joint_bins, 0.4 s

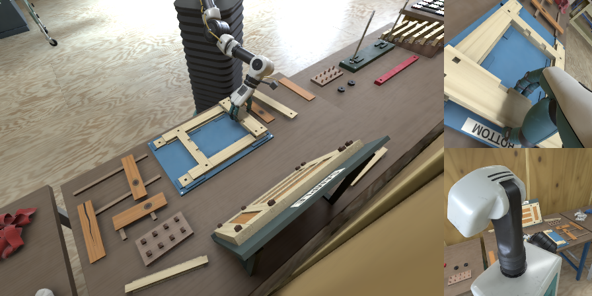R joints 30 30 49 -11 -92 103, 403 -607 872, -1 0 -100, -51 -86 0, 54, tips 15 11 124, 24 80 125, 6 80 126, -10 43 55, -22 42 51. Torso joints 437. Base. Camera 657 -1280 1560, -30 54 -79, 91 41 -6

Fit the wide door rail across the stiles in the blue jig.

130 126 118 126 136 130 104 128 128 128 128 128 128 128 128 128 128 128 128 128 128 128 128 128 128 128
